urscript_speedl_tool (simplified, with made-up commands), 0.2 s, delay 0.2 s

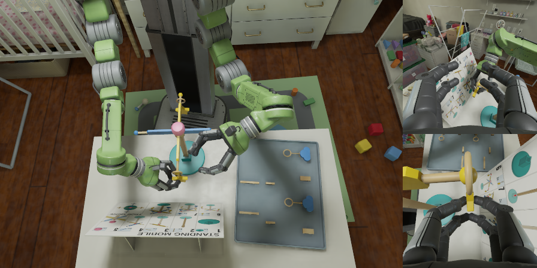R -161 1005 273, 60 80 -2, -2 -1 -100, 6, tips 18 -10 145, 18 12 145, -18 3 143, -18 -7 144. L -56 798 269, -84 31 -44, -48 -5 88, 43, tips 19 30 147, 18 -29 147, -18 -29 147, -18 29 147. Base. Camera 1201, -6 91 40, 100 7 0

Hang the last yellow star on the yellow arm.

right: speedl(in_tool([-0.012, -0.028, 0.018, 0.00, 0.00, 0.00]), a=5)
right: rq_move(255)
right: set_thumb([0.000, 0.000, 0.000])
right: set_index([0.000, 0.000, 0.000])
right: set_middle([0.000, 0.000, 0.000])
right: set_ring([0.000, 0.000, 0.000])
left: speedl(in_tool([0.000, 0.000, 0.000, 0.00, 0.00, 0.00]), a=5)
left: rq_move(170)
left: set_thumb([0.000, 0.000, 0.000])
left: set_index([0.000, 0.000, 0.000])
left: set_middle([0.000, 0.000, 0.000])
left: set_ring([0.000, 0.000, 0.000])
set_base([0.000, 0.000, 0.00])
